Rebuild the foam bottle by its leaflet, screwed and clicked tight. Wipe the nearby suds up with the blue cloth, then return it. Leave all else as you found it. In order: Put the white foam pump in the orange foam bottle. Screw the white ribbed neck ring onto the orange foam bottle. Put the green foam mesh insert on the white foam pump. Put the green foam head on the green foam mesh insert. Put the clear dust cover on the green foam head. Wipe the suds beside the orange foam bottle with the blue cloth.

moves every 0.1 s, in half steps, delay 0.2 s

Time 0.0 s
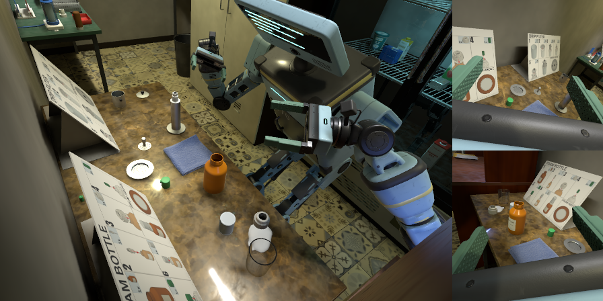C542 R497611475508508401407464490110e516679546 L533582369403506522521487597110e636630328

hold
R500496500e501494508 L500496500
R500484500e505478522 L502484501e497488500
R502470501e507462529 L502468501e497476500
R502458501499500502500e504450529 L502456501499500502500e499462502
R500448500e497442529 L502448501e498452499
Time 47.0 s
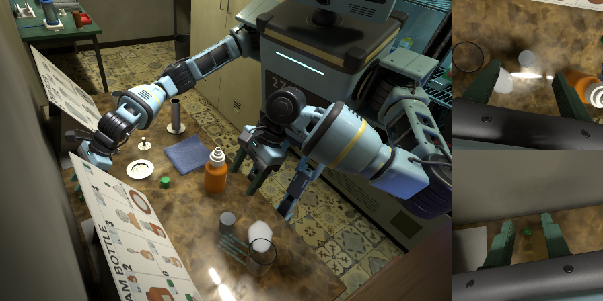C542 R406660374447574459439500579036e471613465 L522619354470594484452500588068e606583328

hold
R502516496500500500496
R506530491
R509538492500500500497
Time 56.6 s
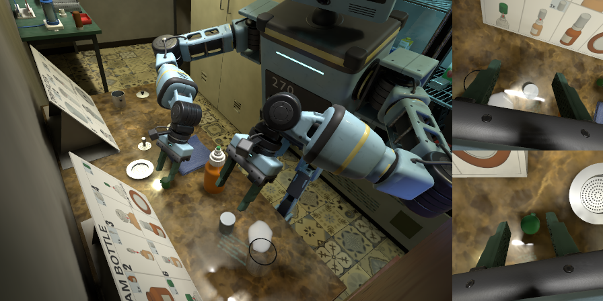C542 R468664393472591468426500567047e459599482 L514613339463588471439500579068e605581328

R502536499500500500496
R500532500
R500526500
R498514501
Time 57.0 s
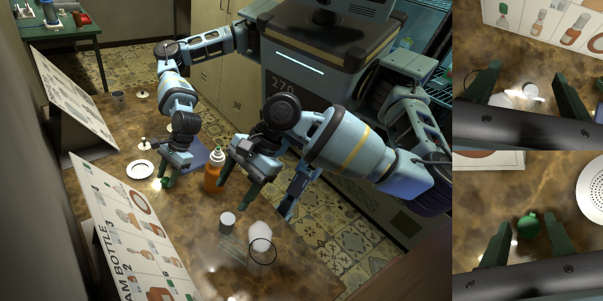C542 R468671392472591469426500567043e460603481 L514613339463588471438500579068e605581328

hold
hold
R500500500500500500494
hold
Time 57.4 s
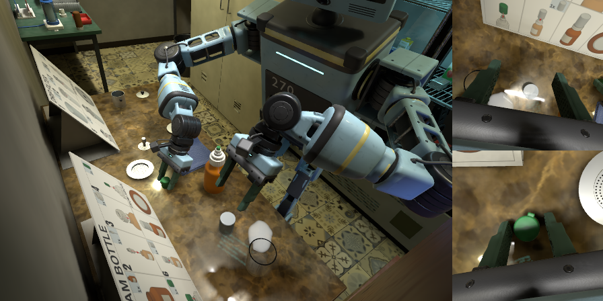C542 R468673392472591468426500567043e461604481 L514613339463588471439500579068e605581328

hold
hold
hold
hold
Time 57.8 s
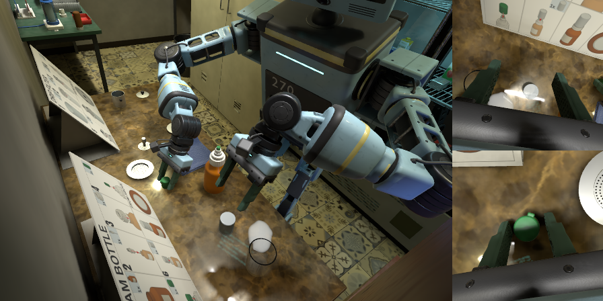C542 R468673392472591468426500567042e461604481 L514613339463588471439500579068e605581328

R500500500500500500494
hold
R500500500500500500494
hold
